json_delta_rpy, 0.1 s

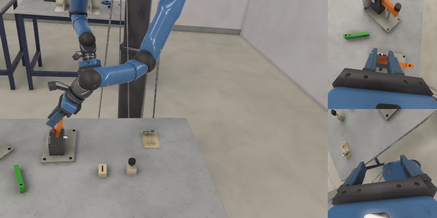R 251 -114 136, 49 29 -82, -2 -94 -35, 94. L 603 -131 170, 21 -59 -78, -94 -35 0, 29. Base. Camera 1389 338 827, -84 -7 -54, -16 98 13

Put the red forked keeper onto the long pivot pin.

{"left": {"position": {"x": -0.5, "y": -3.6, "z": -2.6}, "grip": 0.00}}
